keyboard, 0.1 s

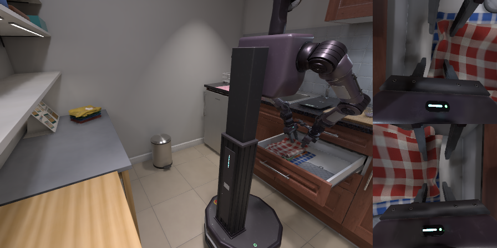R 853 660 1147, 6 88 47, 81 -32 49, 38. L 821 663 1224, 38 90 -20, -83 23 -51, 44. Base. Camera 1356, -1 39 92, 100 2 0

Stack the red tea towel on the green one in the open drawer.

R> d1 w1 l1 L> d3 w1 i1 l1 x6
